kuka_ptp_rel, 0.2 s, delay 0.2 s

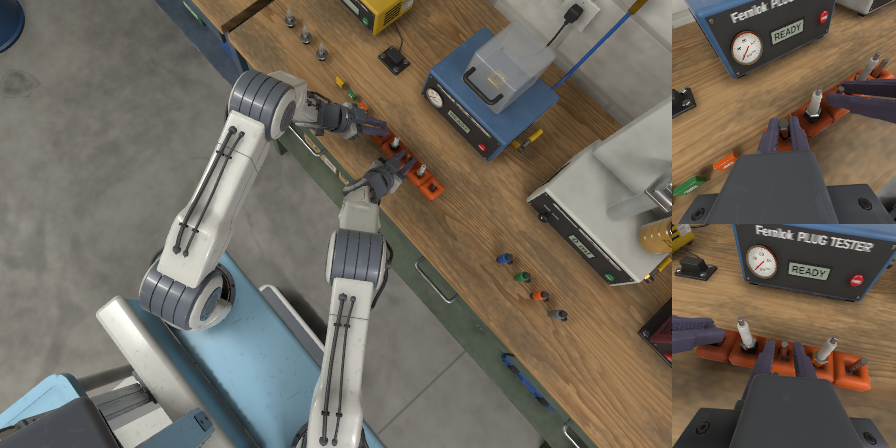R joints -41 76 75 57 -33 -31, 851 172 925, 80 10 -59, 12 -99 0, 24. L joints 24 69 91 -72 -41 25, 857 273 930, 67 -39 -63, -51 -86 0, 14. Torso joints 859. Camera 437 -15 1983, 15 16 -98, 76 -65 1

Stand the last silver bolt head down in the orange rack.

R: PTP_REL {A1 0.08, A2 -4.66, A3 6.74, A4 -10.35, A5 -0.18, A6 18.46}
L: PTP_REL {A1 0.53, A2 -1.92, A3 2.41, A4 1.68, A5 -1.65, A6 8.44}
L: GRIP(0.0)
